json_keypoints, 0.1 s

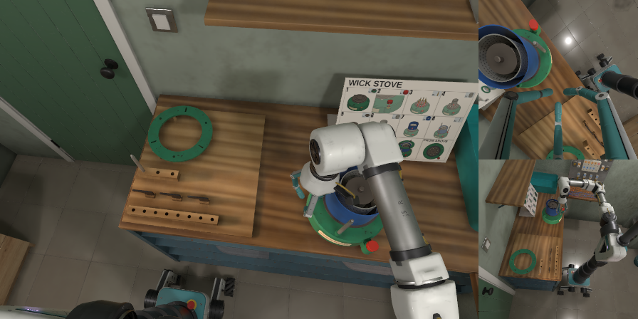R 385 -444 1127, 0 0 -100, -38 92 0, 26, tips 0 -19 199, 16 10 199, -17 10 199. Base. Camera 109 -331 1893, 44 10 -89, 14 -99 -4
{"arm": {"points": [384.6, -443.1, 1247.1, 393.5, -464.7, 1127.2, 375.9, -422.3, 1127.0], "thumb": [0.0, -19.3, 199.3], "index": [16.5, 9.7, 199.4], "middle": [-17.1, 9.7, 199.1]}, "base": [0.0, 0.0, 0.000]}

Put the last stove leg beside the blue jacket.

{"arm": {"points": [399.2, -367.1, 1242.2, 410.2, -387.7, 1122.3, 388.2, -347.2, 1122.1], "thumb": [0.0, -19.4, 199.3], "index": [16.5, 9.8, 199.3], "middle": [-16.2, 9.0, 199.0]}, "base": [0.0, -0.1, 0.000]}
